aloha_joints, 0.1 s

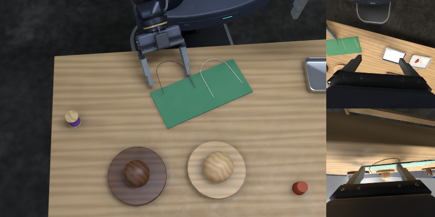R joints 6 5 7 149 -162 30 145, 407 -198 869, 80 9 -59, -11 99 0, 93. L joints -31 16 -5 77 -17 96 25, 424 135 1076, 0 0 -100, 0 100 0, 110. Torso joints 396. Camera 835 -328 1716, -37 10 -92, 23 97 1
[-0.536, 0.287, -0.092, 1.336, -0.290, 1.672, 0.439, 1.00, 0.102, 0.094, 0.128, 2.600, -2.835, 0.516, 2.531, 0.85, 0.396]

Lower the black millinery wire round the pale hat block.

[-0.537, 0.286, -0.091, 1.337, -0.291, 1.672, 0.440, 1.00, 0.101, 0.084, 0.128, 2.600, -2.828, 0.507, 2.525, 0.85, 0.396]
